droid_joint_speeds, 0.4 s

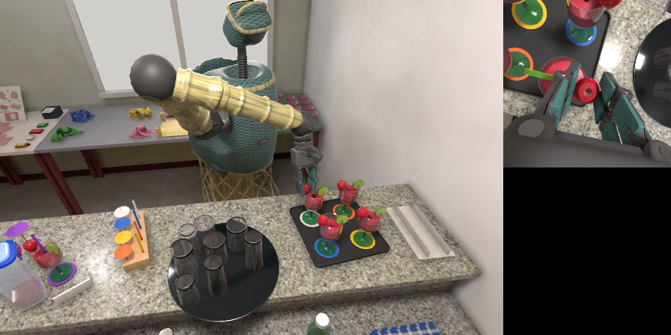R joints 141 32 53 132 -83 -67 109, 578 -91 1272, 36 -15 -92, -36 -93 1, 31. Torso joints 809. Base. Camera 1094 -667 1954, -66 44 -61, 57 82 -2

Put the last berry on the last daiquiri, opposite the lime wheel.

[-0.01, 0.00, -0.01, 0.00, -0.02, 0.01, 0.01, 0.59, 0.000, 0.000, 0.000, 0.000]
